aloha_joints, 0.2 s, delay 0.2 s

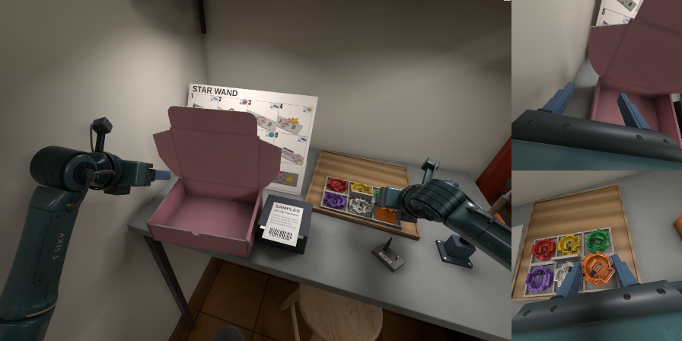R joints 11 59 -18 113 25 -70 -124, 504 -415 885, 65 -26 -71, -38 -93 0, 54. L joints 29 19 -10 113 -155 86 5, 571 201 984, 74 -21 -64, -28 -96 0, 80. Torso joints 387. Base. Head -6 38. Camera 115 -9 1328, 78 -8 -62, -11 -99 0
[0.507, 0.325, -0.179, 1.971, -2.699, 1.500, 0.087, 0.72, 0.193, 1.030, -0.312, 1.980, 0.429, -1.227, -2.172, 0.49, 0.387, 0.000, 0.000, 0.000, -0.106, 0.663]

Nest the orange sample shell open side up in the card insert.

[0.507, 0.325, -0.180, 1.971, -2.700, 1.500, 0.088, 0.72, 0.179, 1.032, -0.312, 1.994, 0.421, -1.230, -2.159, 0.41, 0.387, 0.000, 0.000, 0.000, -0.106, 0.663]
